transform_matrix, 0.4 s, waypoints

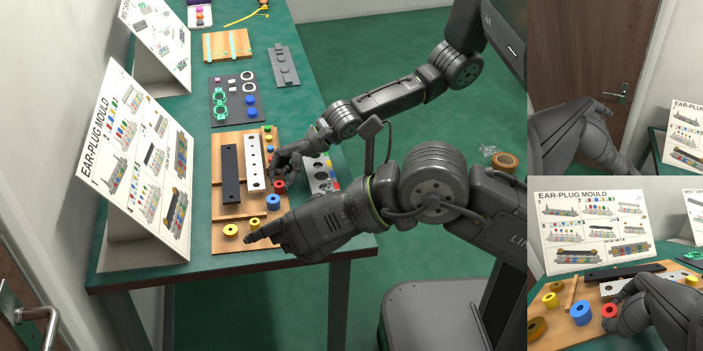R 505 -80 31, 34 62 -71, 87 -49 0, 10, tips 13 23 104, 13 55 105, 5 36 61, -8 34 54, -18 33 49. L 500 332 341, 43 -61 -67, -82 -57 0, 61, tips 13 11 103, 13 -89 104, 5 -37 63, -9 -34 56, -18 -33 50. Base. Camera 494 777 812, 4 -75 -66, -100 1 -7
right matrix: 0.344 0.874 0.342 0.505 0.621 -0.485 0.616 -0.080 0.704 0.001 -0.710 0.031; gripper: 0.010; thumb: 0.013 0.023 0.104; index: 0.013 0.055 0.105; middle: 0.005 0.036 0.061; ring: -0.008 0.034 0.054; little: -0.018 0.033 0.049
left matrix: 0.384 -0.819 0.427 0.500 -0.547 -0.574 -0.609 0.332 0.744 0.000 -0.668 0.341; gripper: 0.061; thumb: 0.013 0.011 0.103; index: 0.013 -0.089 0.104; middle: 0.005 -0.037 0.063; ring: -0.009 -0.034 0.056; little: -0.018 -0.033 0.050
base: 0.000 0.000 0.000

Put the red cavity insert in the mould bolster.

right matrix: 0.333 0.883 0.331 0.503 0.627 -0.470 0.621 -0.080 0.704 0.000 -0.710 0.046; gripper: 0.000; thumb: 0.014 0.038 0.100; index: 0.015 0.041 0.101; middle: 0.005 0.036 0.057; ring: -0.008 0.034 0.051; little: -0.017 0.033 0.046
left matrix: 0.384 -0.819 0.427 0.500 -0.547 -0.574 -0.609 0.332 0.744 0.000 -0.669 0.341; gripper: 0.060; thumb: 0.013 0.010 0.103; middle: 0.005 -0.036 0.063; little: -0.017 -0.032 0.050
